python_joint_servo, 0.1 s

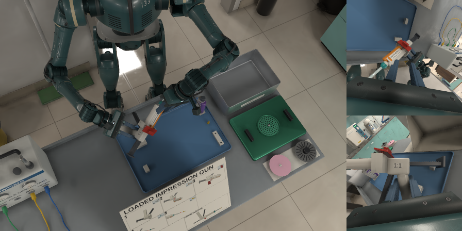R joints 30 24 -28 96 -106 58 -22, 540 -45 114, 37 82 -45, 81 -52 -27, 25. L joints 79 27 -52 83 91 -95 -109, 527 66 285, 5 -50 -86, 28 -83 49, 30. Torso joints 432. Base. Camera 1056 -73 1471, -38 13 -91, 18 98 7
right.servo_j([0.525, 0.426, -0.494, 1.669, -1.852, 1.015, -0.390])
right.gripper.move(0.025)
left.servo_j([1.381, 0.464, -0.906, 1.452, 1.595, -1.667, -1.899])
left.gripper.move(0.030)
torso.move(0.432)
base.move(0.000, 0.000, 0.000)

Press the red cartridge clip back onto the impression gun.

right.servo_j([0.493, 0.434, -0.493, 1.731, -1.924, 0.971, -0.473])
right.gripper.move(0.000)
left.servo_j([1.395, 0.380, -0.960, 1.294, 1.598, -1.717, -1.755])
